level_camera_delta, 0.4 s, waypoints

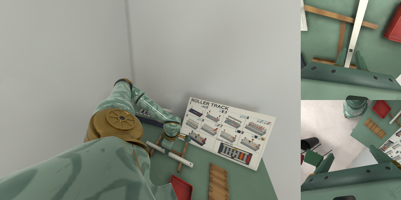R 351 88 -143, 0 100 0, -31 0 95, 110. L 103 554 343, 0 100 0, -49 0 -87, 29. Base. Head 72 32. Camera 1406, 0 53 85, 100 0 0

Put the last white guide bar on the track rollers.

R500500501500500500500 L499521501500500500500 B500500500 E500500
